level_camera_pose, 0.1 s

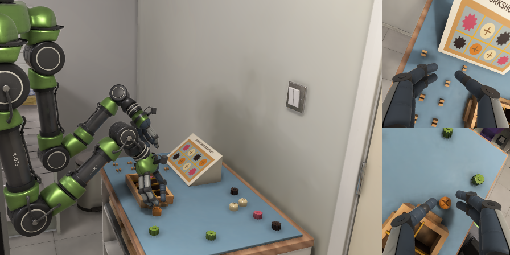R -74 621 1141, 35 86 -36, -48 -16 -86, 36, tips 0 -27 145, 12 26 146, -12 26 146. L -128 582 1537, 42 89 15, 59 -15 -79, 32, tips 0 25 145, 12 -24 146, -12 -24 147. Base. Camera 683, 2 31 95, 100 -5 0
R481655535535586464452484414036t500500500i500500500m500500500 L468646634542589515559485421032t500500500i500500500m500500500 B500500500

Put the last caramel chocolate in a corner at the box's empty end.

R481656535535586464452484414036i500499500m500499500 L468646634542590515559485421032
